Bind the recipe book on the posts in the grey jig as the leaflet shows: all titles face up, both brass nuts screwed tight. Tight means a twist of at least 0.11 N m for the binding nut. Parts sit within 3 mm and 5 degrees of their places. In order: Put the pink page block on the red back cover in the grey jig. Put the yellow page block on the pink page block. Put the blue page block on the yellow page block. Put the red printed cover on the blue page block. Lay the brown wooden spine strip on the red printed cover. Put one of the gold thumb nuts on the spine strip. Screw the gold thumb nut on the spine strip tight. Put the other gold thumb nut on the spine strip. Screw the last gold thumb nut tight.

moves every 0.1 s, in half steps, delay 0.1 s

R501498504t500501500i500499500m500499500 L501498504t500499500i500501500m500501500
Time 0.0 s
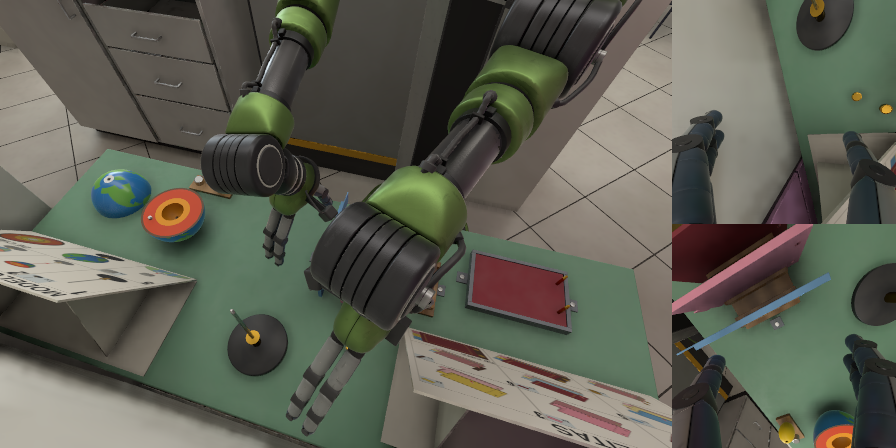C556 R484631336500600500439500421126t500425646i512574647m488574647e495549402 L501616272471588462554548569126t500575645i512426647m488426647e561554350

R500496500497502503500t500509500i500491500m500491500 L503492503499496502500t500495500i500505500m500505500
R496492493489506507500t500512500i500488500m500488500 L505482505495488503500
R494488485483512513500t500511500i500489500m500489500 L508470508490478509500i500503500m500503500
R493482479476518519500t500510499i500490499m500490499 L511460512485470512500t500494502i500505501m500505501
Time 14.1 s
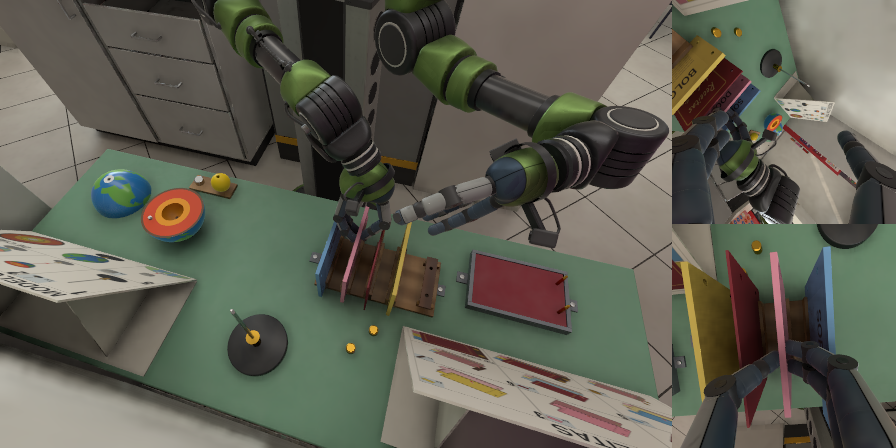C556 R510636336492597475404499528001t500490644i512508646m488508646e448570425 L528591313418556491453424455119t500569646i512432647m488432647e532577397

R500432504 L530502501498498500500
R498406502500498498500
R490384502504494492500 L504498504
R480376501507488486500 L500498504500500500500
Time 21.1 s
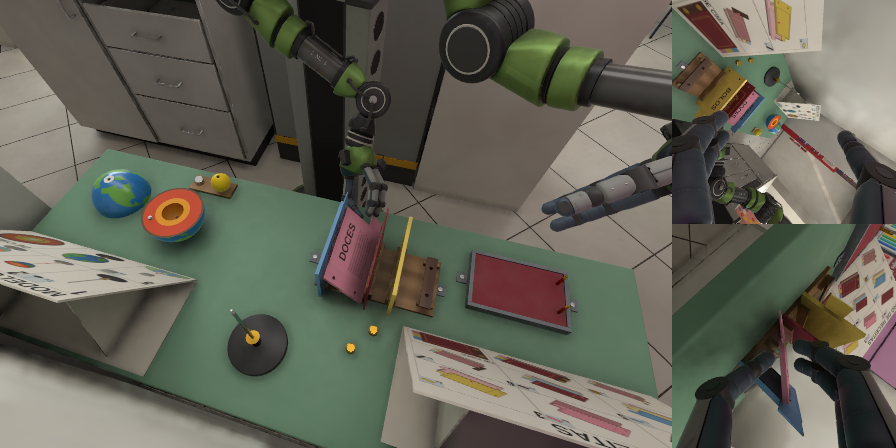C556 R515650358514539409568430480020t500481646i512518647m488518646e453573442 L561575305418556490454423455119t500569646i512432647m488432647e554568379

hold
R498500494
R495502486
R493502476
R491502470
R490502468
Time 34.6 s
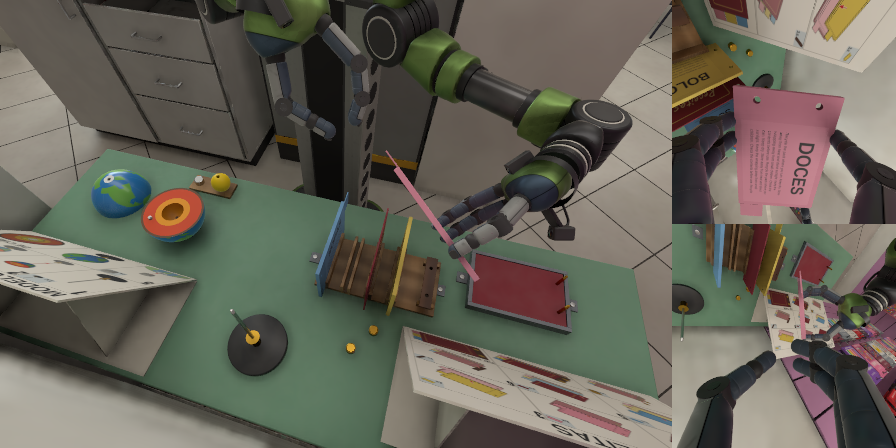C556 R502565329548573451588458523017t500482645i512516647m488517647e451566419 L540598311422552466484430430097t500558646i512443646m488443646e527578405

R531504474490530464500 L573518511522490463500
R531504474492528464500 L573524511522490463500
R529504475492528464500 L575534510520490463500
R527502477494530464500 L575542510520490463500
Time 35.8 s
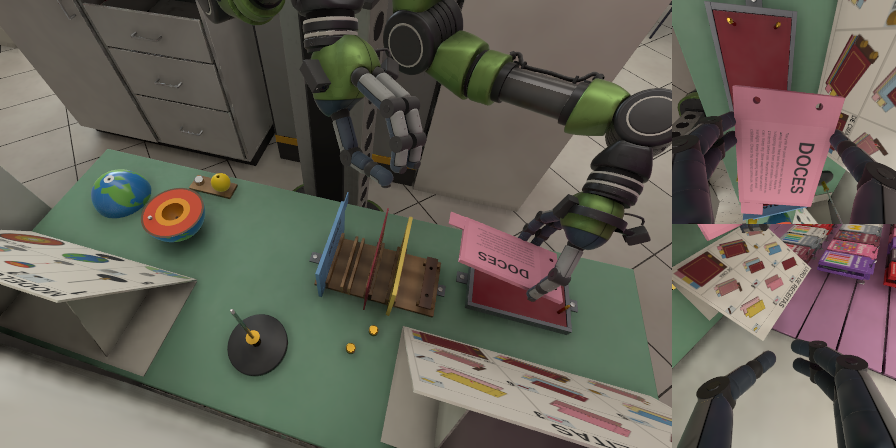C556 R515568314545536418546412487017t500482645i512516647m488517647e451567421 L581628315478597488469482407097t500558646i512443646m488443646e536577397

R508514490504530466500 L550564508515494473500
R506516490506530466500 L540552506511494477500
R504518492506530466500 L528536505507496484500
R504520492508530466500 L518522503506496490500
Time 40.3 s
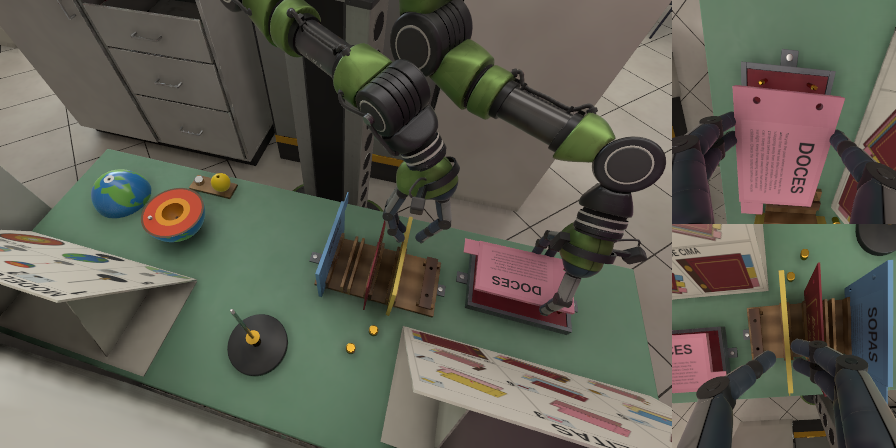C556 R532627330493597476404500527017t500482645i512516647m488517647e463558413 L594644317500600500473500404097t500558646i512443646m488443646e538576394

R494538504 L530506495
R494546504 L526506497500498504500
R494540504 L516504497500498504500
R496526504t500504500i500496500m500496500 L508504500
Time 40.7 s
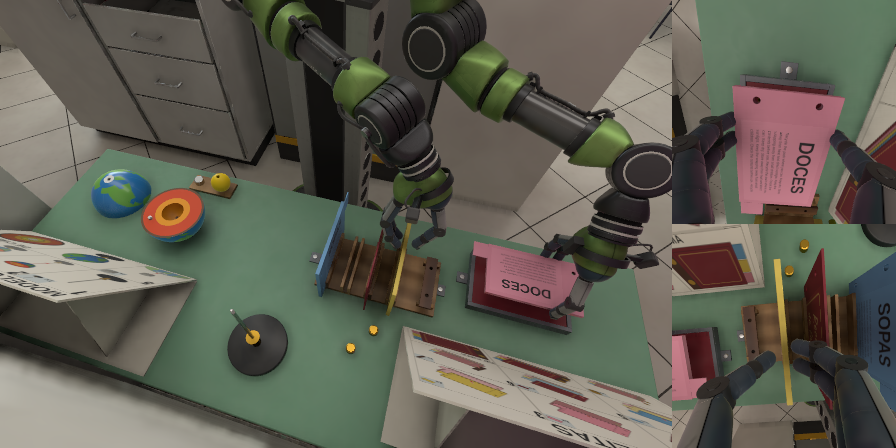C556 R531634330493597476404500528017t500482645i512516647m488517647e463558412 L599646315497600500474500404097t500558646i512443646m488443646e542575391

Rt500505500i500495500m500495500 L502504502
Ri500495500m500495500 L498506504
Rt500505500i500495500m500495500 L498506504
Rt500505500i500495500m500495500 L498508502
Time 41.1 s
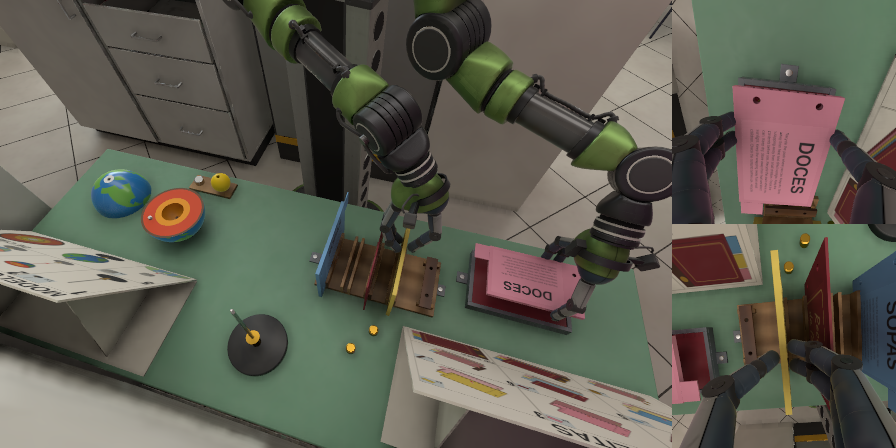C556 R531636330493597476404500528008t500487645i512512647m488512647e464557412 L599647315496600501474500403097t500558646i512443646m488443646e544574390

Rt500505500i500495500m500495500 L500512502
Rt500501500i500499500m500499500 L500516502
R498500502t500509496i500493497m500493497 L498520504
Rt500517490i500486493m500487493 L498524504
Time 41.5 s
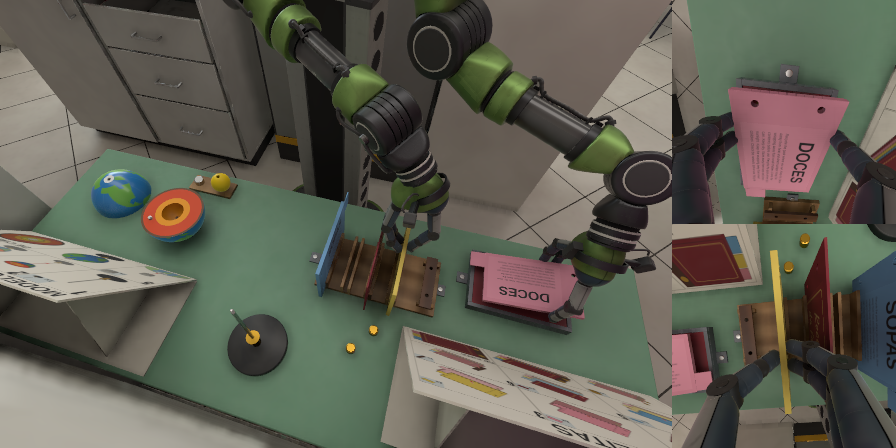C556 R531636331493597476404500528004t500489646i512510648m488510647e464557412 L599649315497600500474499403097t500558646i512444646m488443646e544574389

Rt500523487i500482491m500482491 L500524504
Ri500482491 L498528504
Ri500482491 L498528504
L500518502t500472498i500518499m500523499
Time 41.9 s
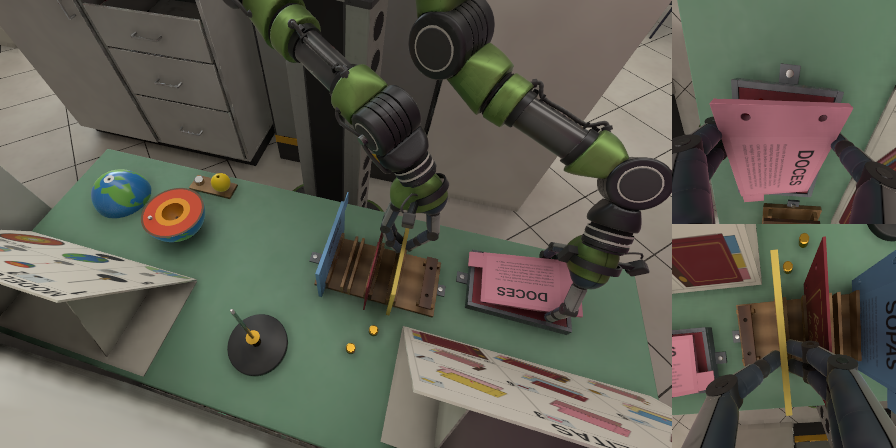C556 R531636331493597476404500528001t500491645i512509647m488509646e464557412 L599653315496600500474499403089t500555646i512450646m488447646e545574389

Li500518500
hold
L498508504
hold
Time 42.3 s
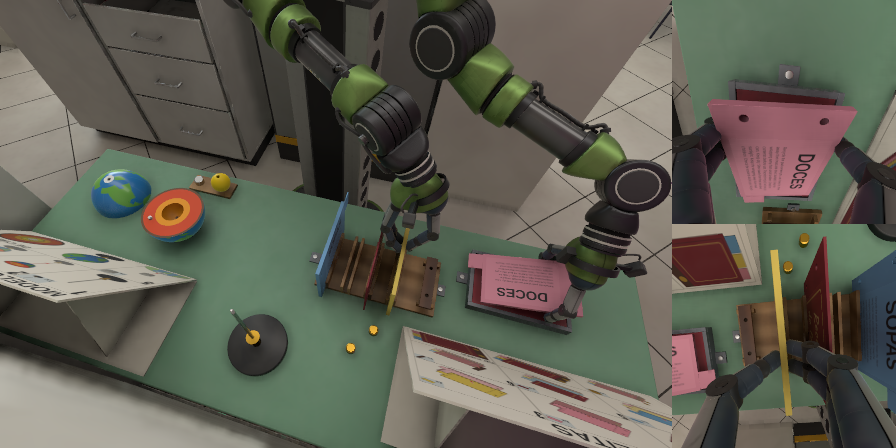C556 R531636331493597476404500528001t500491645i512509647m488509646e464557412 L600653315497600499474498404087t500554645i512451645m488448646e545574389

hold
Lt500487501i500509501m500511501
R500498502 Lt500500501i500500501m500500501
Lt500501500i500499500m500499500
Lt500502500i500498500m500498500
Lt500502500i500498500m500497500
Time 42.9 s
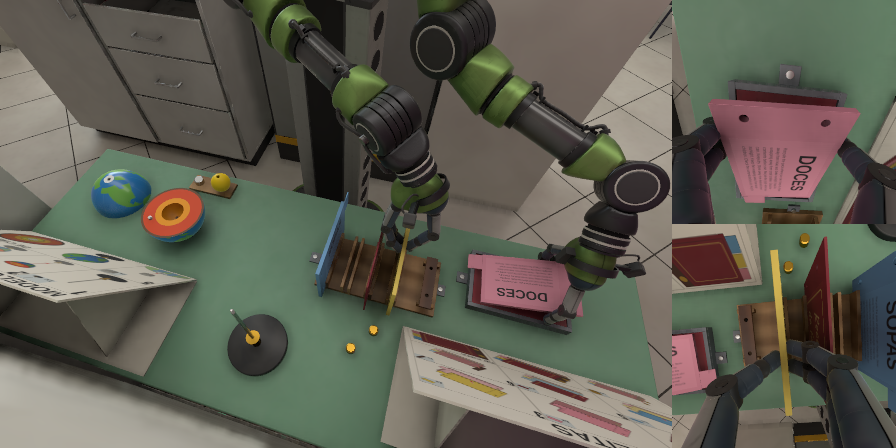C556 R531636330493597476404500528001t500491645i512509646m488509646e464557412 L600654315496600500474499403093t500557645i512448646m488445646e545574389

Lt500506500i500491500m500493500
Lt500513500i500483500m500486500
Li500482500m500489500
Lt500506500i500492500m500494500
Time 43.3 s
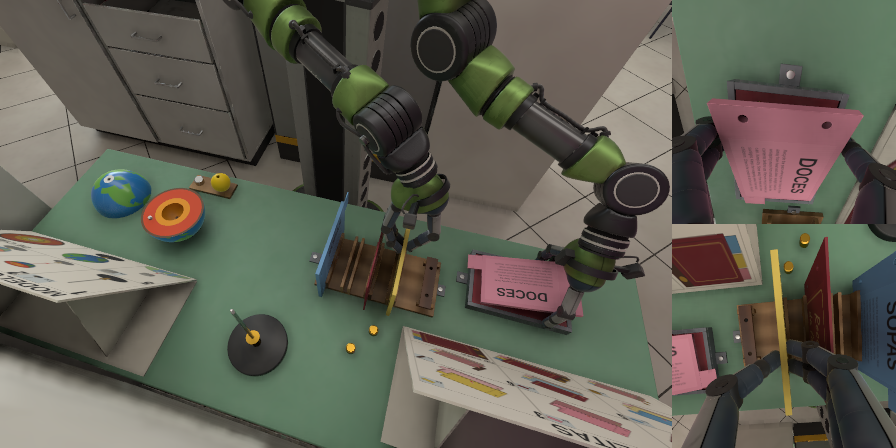C556 R531636330493597476404500528001t500491645i512509646m488509646e464557412 L599655315496600500474499403113t500566645i512436646m488436646e545574388

Lt500500501i500500501
R500488502 L500488502
R500474502 L498468502
R500448502 L490442502498502502500
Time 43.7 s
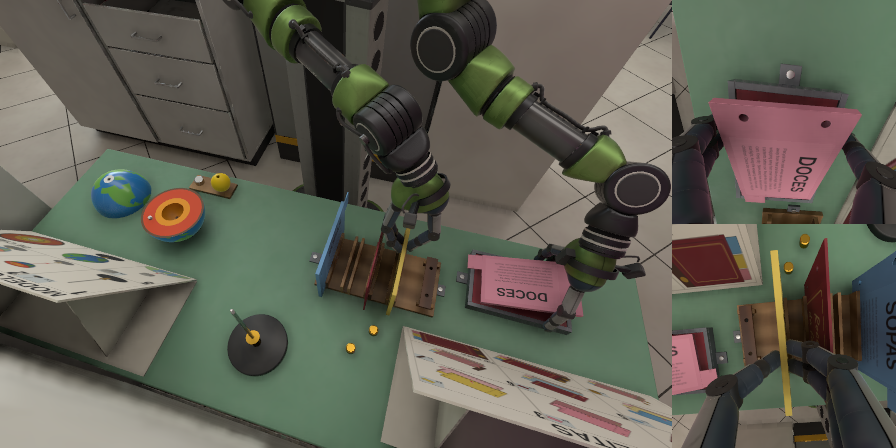C556 R531636330493597476404500528001t500491645i512509646m488509646e464557412 L599654315496600501474500403119t500569646i512432647m488432646e545574388

R500418502 L474420503494508508500i500501500
R496392502500498496500 L456412502491514516500t500501500i500499500
R486376501506492490500 L436418503487520523500
R476378497509486482500 L426428502483524527500i500499500
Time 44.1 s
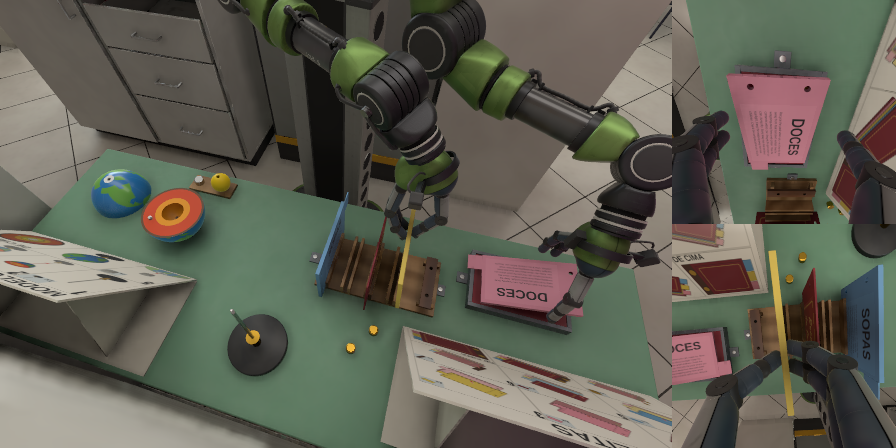C556 R531621330494597476404501527001t500491644i512509647m488509646e461559414 L594641315490599497469494405119t500569646i512432647m488432646e542575391

R466390494515478473500 L420434502481524531500
R459410488517474469500 L418436500482526533500
R459428484518472467500 L418436500482526533500
R459444480518472467500 L418438502481526531500
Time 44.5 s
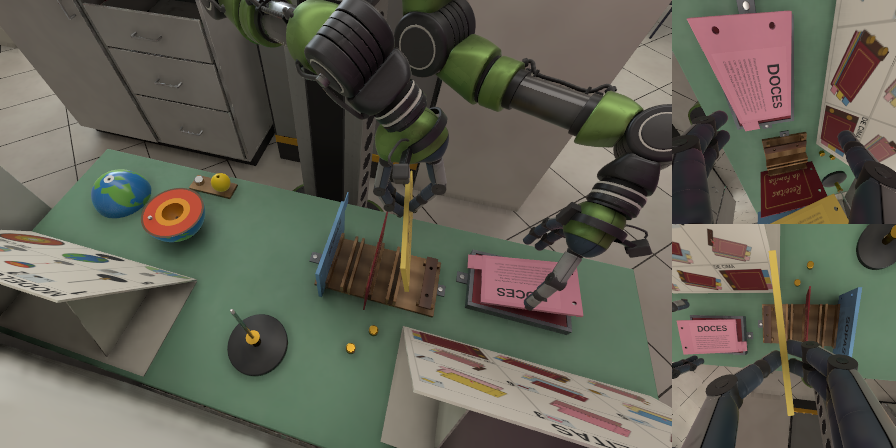C556 R527604329510598483402513517001t500491644i512509647m488509646e455561413 L582630315475596490459480411120t500569646i512431647m488432646e539576394

R461450478520472467500 L418438502481526531500
R459454478518472467500 L418438502482526533500
R459456478518472465500t500520489i500481490m500482491 L418438500482526533500
R461458480518474467500 L418438500482526533500
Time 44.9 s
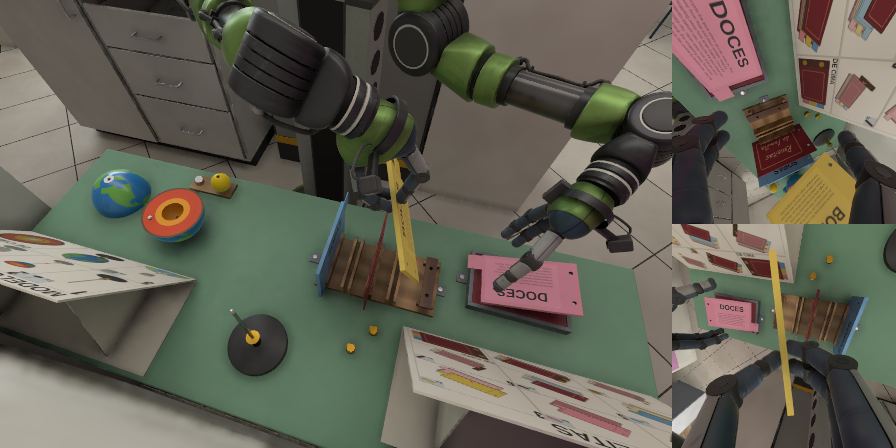C556 R520595325531595498405531503001t500491644i512509647m488509646e449559405 L567619314456588485451462421120t500569646i512432647m488432646e537576396

R463462482519476469500 L416438500481526531500
R469466483515478473500 L418438502481526531500
R473472487511482477500 L418438502481526531500
R480478491509486484500 L420440502483524531500
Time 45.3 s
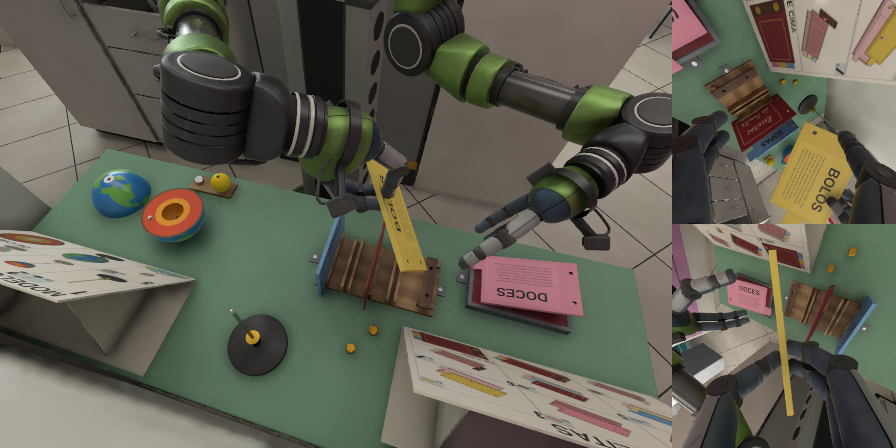C556 R514588321549586515414550492001t500491644i512509646m488509646e445552396 L550607314436575484448442437120t500569646i512432647m488432646e536577396

R486484495508492490500 L426444500483522529500
R492488498504494494500 L436452501485520527500
L446460501487516523500
L460470502491512516500
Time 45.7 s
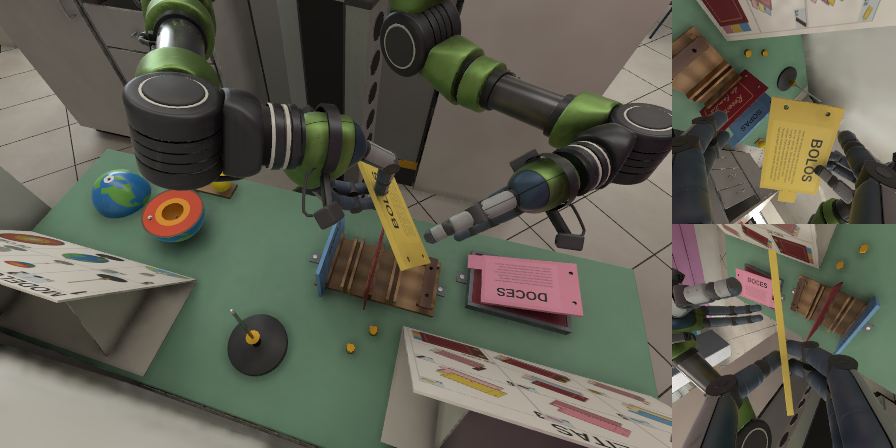C556 R512585320553582521418556490001t500491644i512509646m488509646e444548390 L537597313422562487451429450120t500569646i512432647m488432646e534577396

L472478501494510510500
L482486503496506506500
hold
hold
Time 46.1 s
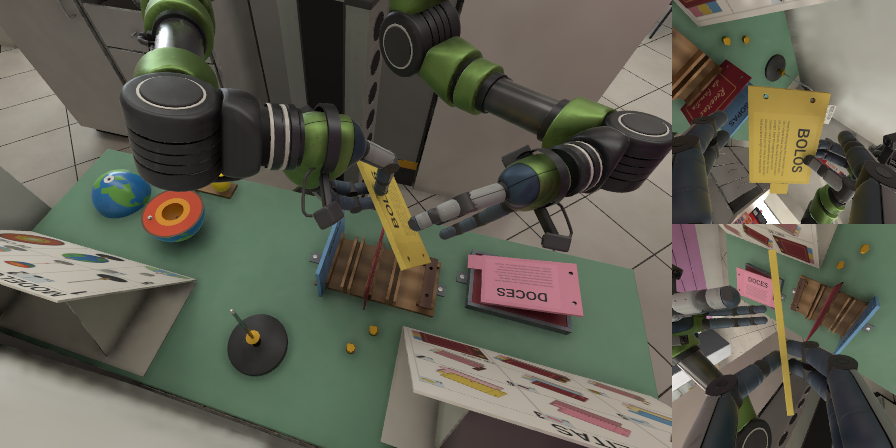C556 R512585320553582521418556490001t500491644i512509646m488509646e444547390 L532594313418557490453424455120t500569646i512432647m488432646e534577396

hold
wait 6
R498498506
hold
hold
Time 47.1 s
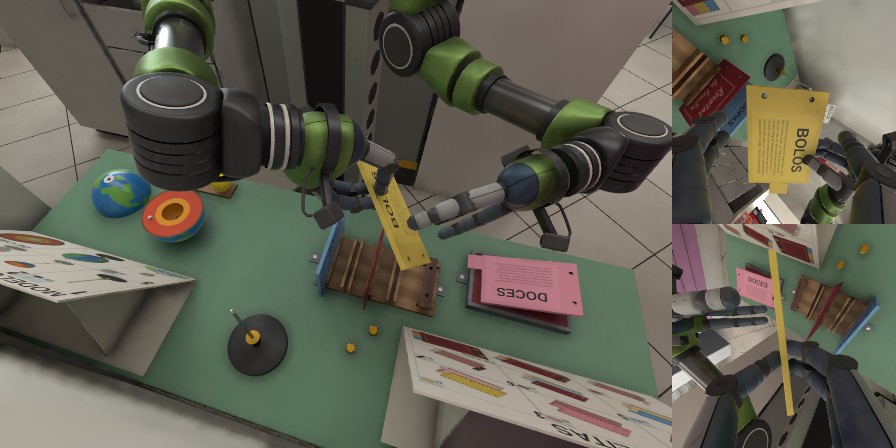C556 R512585320553582521418556490001t500491644i512509646m488509646e444548390 L532594313418556490454424455120t500569646i512432647m488432646e534577396

R498498504
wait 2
L490502502500500498500t500498501i500502501m500503501
L478508503500500496500t500494501i500505501m500506501
L464516502500498492500t500498500i500501500m500502500
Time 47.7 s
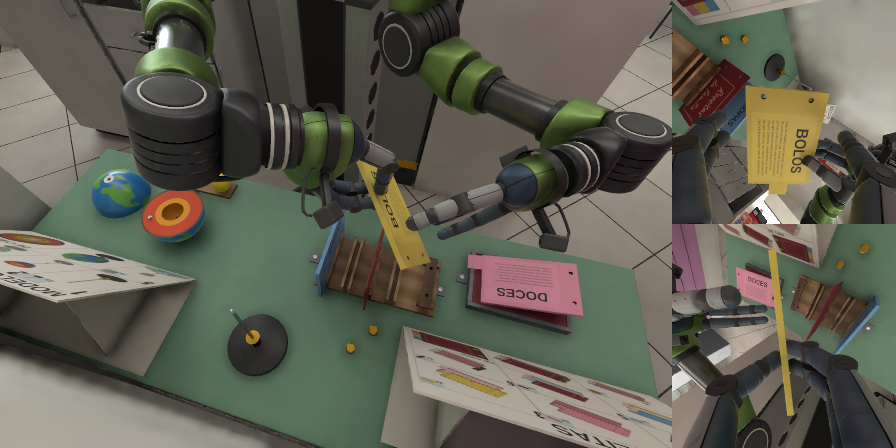C556 R512585320553582521418556490001t500491644i512509646m488509646e443548390 L531594313418557490453424455118t500569646i512432647m488433647e533577396

Rt500519490 L458518502502498490500t500496501i500503501m500503501
L464516502502498490500t500503499i500498499m500497500
L474510501
hold
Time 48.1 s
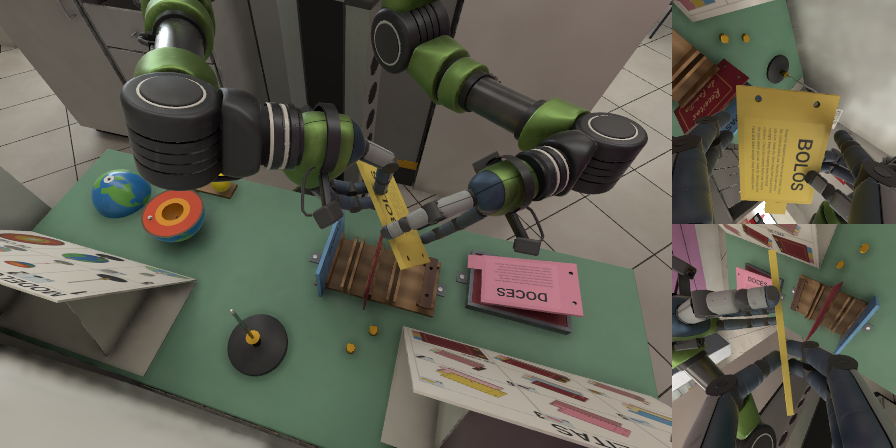C556 R511585320553582521418556490001t500491644i512509646m488509646e443548390 L525597313422561490449427454114t500566646i512434647m488435647e530578399

hold
hold
Lt500496500i500504500m500503499
Lt500495500i500505500
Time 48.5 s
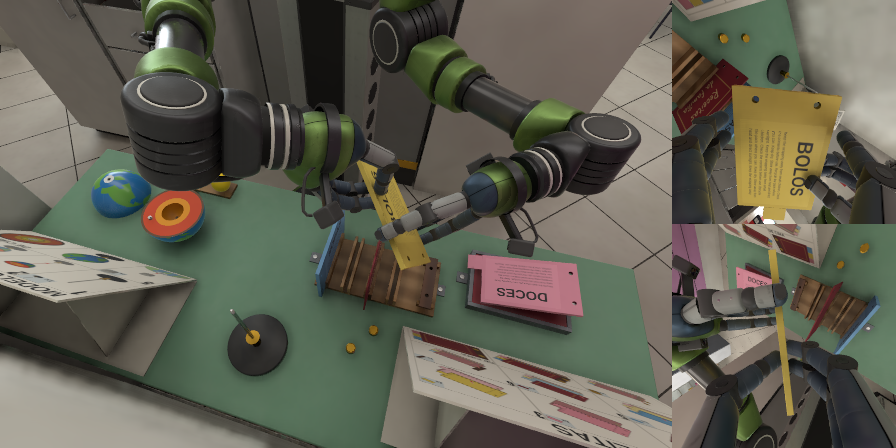C556 R512585320553582521418556490001t500491644i512509646m488509646e444548390 L524598313422561489449427454117t500568646i512433646m488434647e530578399

L498498504i500505500m500504500
Lt500496500i500505500m500505500
Lt500496500i500505500m500505500
Lt500496500i500505500m500505500
Lt500496500i500505500m500505500
Lt500501500i500501500m500501500
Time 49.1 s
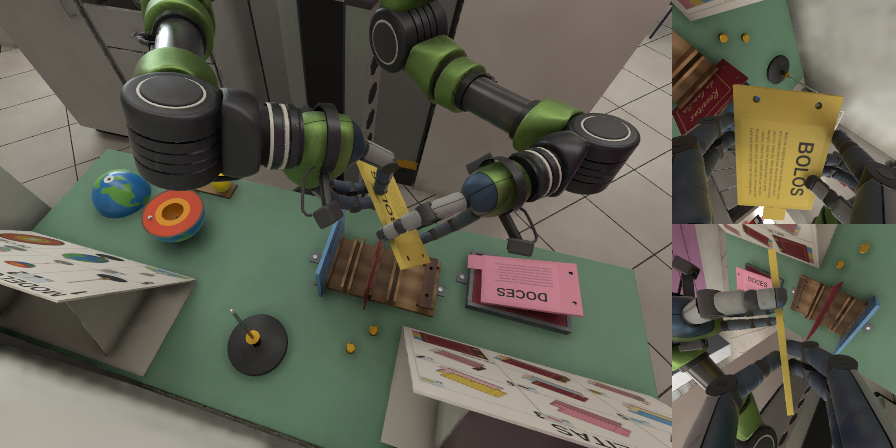C556 R511585320553582521418556490001t500491644i512509646m488509646e443548390 L524598313422561489449427454101t500560646i512442646m488441646e530578399

Lt500491501i500507501m500507501
Lt500480501i500515501m500515501
Lt500472500i500521501m500521501
Li500521501m500521501
Lt500473499i500523500m500523500
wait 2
Rt500510496i500490496m500490496
Rt500501500i500499500m500499500
Rt500499500i500502500m500502500
Rt500498500i500503500m500503500
Rt500497499i500503499m500503499
Rt500494500i500506500m500505500
Ri500505500
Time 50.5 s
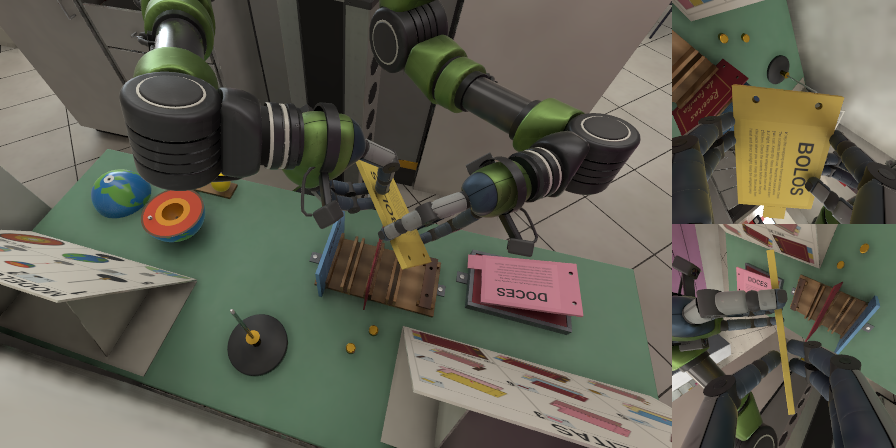C556 R511585320553582521418556490007t500488645i512512647m488512647e443548390 L524598313422561489449427454098t500557645i512443646m488442646e530578399

hold
hold
hold
R496494500
R488484495
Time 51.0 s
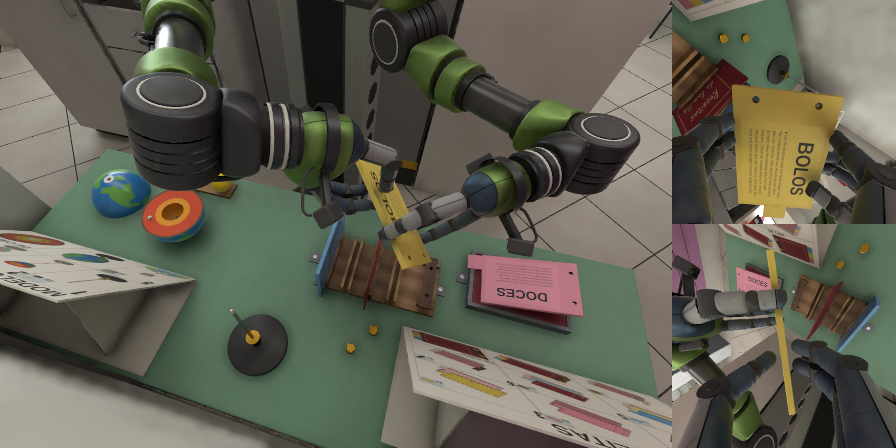C556 R511585320553582521418556490016t500483645i512516647m488516647e443548390 L524598313422561489449427454098t500557645i512443646m488442646e530578399

R481474489 L508500504502498496500
R479470487 L524504505504492492500
R480480491498504504500 L546510506509486484500
R478500501494510510500 L566516509513480477500
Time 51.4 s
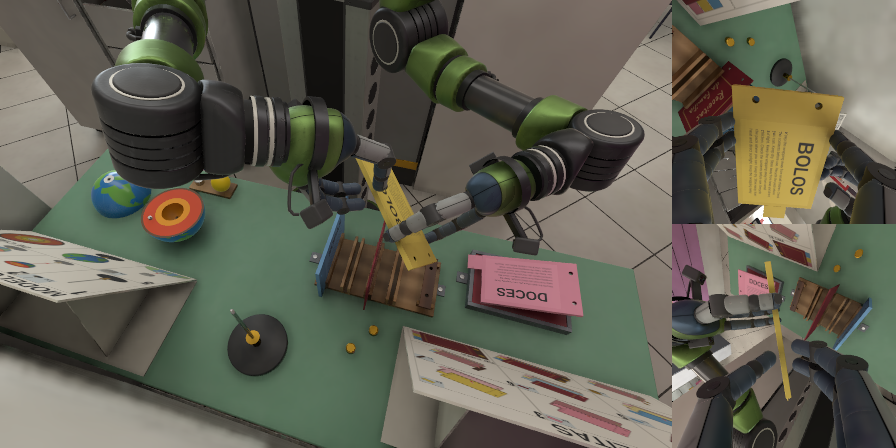C556 R509582318553582521418556490016t500483645i512517647m488516647e443546389 L527599313424564488448430451098t500557645i512443646m488442646e530578400

R479524515491514516500 L580518508515476473500
R483542527487518521500 L587520510517474471500
R488556537487518523500 L589522510517474469500
R490562539487520525500 L589524510517474469500
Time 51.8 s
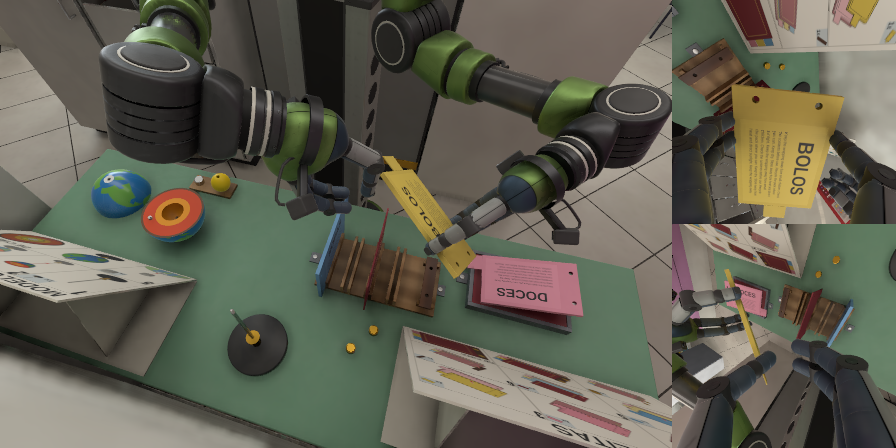C556 R505585319547587513413548493016t500483645i512517647m488516647e441552394 L539602313435575485446441440098t500557645i512443646m488442646e531578400

R492564538485520525500 L588528508517474469500
R492564536485520525500 L586534506519474469500
R492564536485520525500 L586544508518474467500
R490562537487520525500 L586554508518474467500
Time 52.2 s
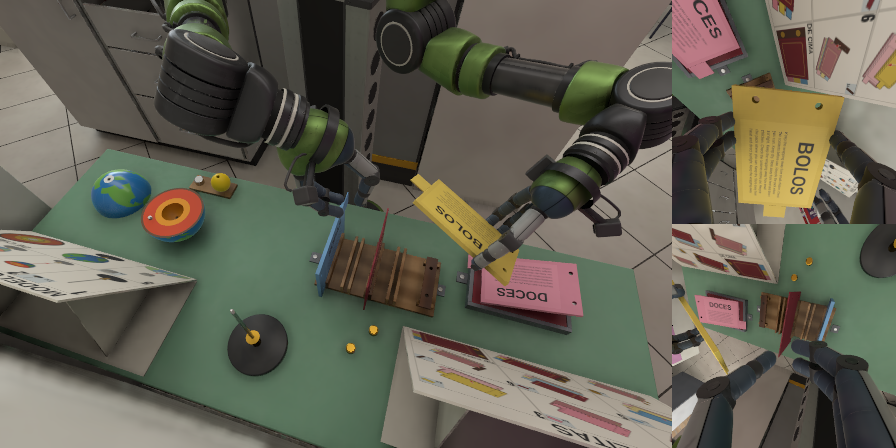C556 R504598325533595499406533502016t500483645i512517647m488516647e441562406 L557609314455588485448460424098t500557645i512443646m488442646e533577399

R492562536487518525500 L586564508517474469500
R492564536485518525500 L584574506517474469500
R492564536485520525500 L582582506515474469500
R492564536485520523500 L580586506515474469500
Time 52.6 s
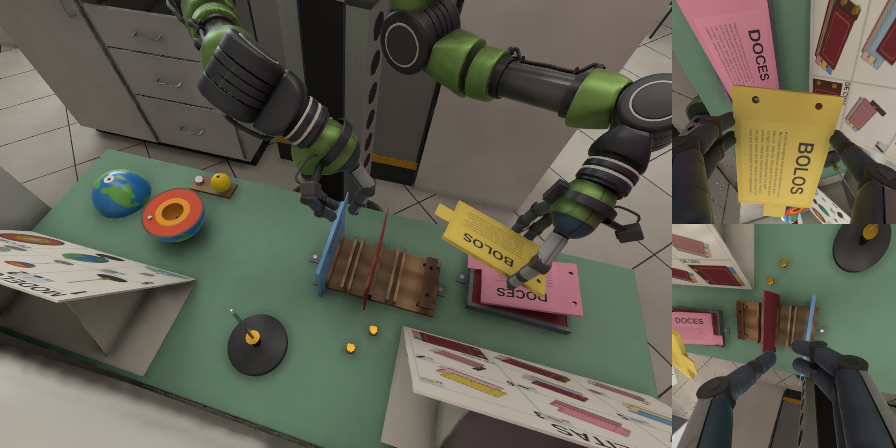C556 R502610331517598488402519511016t500483645i512517647m488516647e441568417 L573621315474596489456478413098t500557645i512443646m488442646e534577398

R492560534485520523500 L576586506515476471500
R492558534487518521500 L570580507513478473500
R493550530489514519500 L560570505511482477500
R495542524491512516500 L548558506509486482500
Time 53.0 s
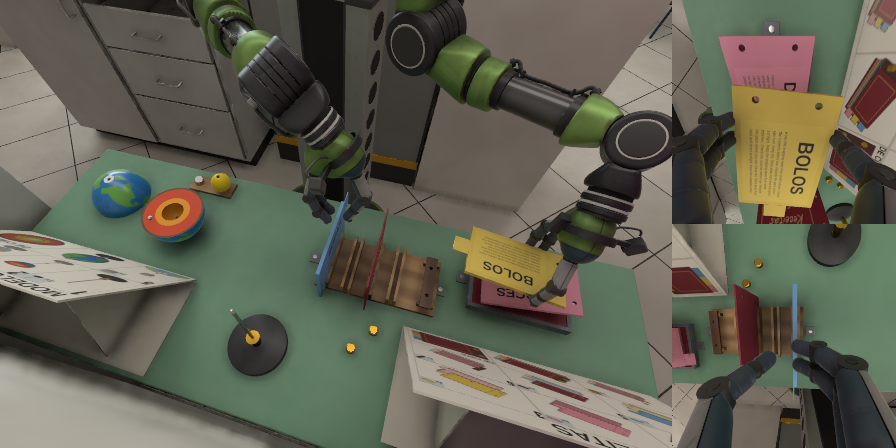C556 R500621336502598479403507522016t500483645i512517647m488516647e440572427 L587636316491599495466493406098t500557645i512443646m488442646e536577396

R495530518493510512500 L536544504507488486500
R497520514494506508500 L524530503506492490500
R496512510496504504500 L514516501
L506506502
